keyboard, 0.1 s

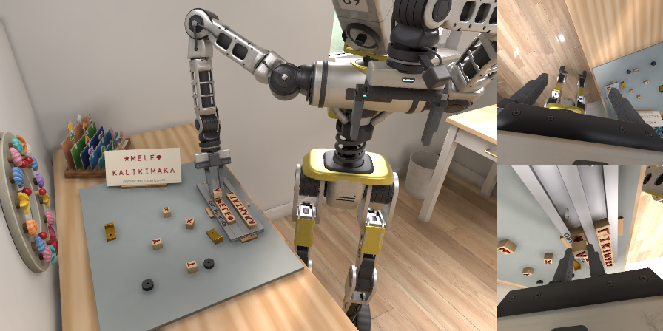R -101 685 925, 13 90 -42, 95 1 32, 25. L 248 291 551, 0 100 0, -99 0 16, 110. Base. Camera 766, 0 54 84, 100 0 0

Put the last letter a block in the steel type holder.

R> d9 f2 w14 q2 x24
